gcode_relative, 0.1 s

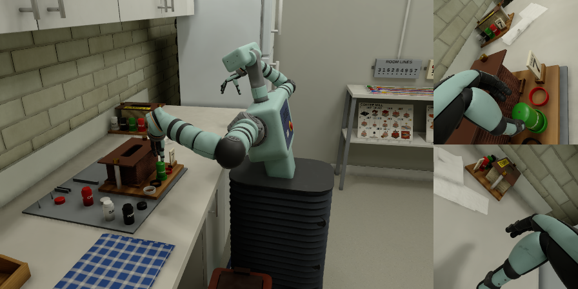R 326 -392 193, 0 0 -100, 100 0 0, 81, tips 13 -10 103, 18 89 104, 3 90 105. L 405 350 119, -4 -7 -100, -73 69 -2, 42, tips 13 -12 105, 20 -67 105, 5 -66 106. Base. Camera -150 1392 640, 28 -88 -38, -95 -30 -1

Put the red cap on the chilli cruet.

T2 G91 G1 X2.6 Y1.9 Z16.2 A0.0 B0.1 C3.5 S46.0
T2 M100 (thumb) -0.2 2.7 0.0
T2 M100 (index) 0.1 -2.4 0.0
T2 M100 (middle) 0.0 -3.1 0.0
